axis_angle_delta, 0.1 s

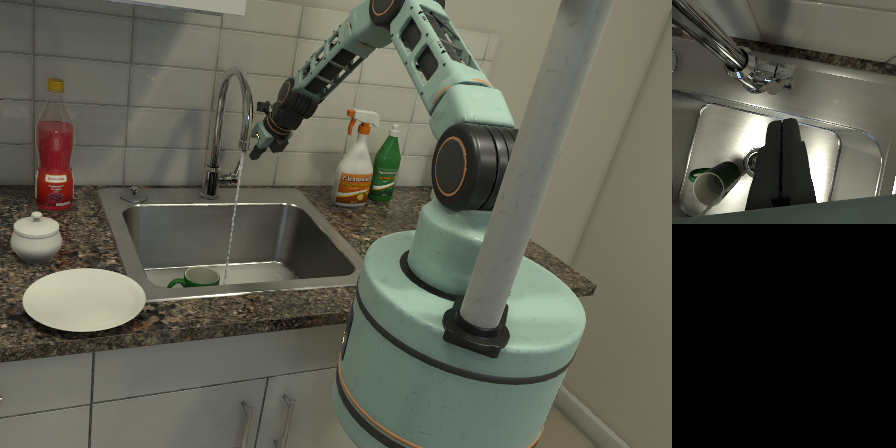R 599 -493 1033, 49 -20 -85, -39 -92 0, 0. Camera 9 900 1585, 22 -89 -41, -93 -32 19

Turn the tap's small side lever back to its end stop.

position: 1.1 -0.6 -0.5; rotation: -0.61 -0.57 -0.56 0.5; gripper: 0.0
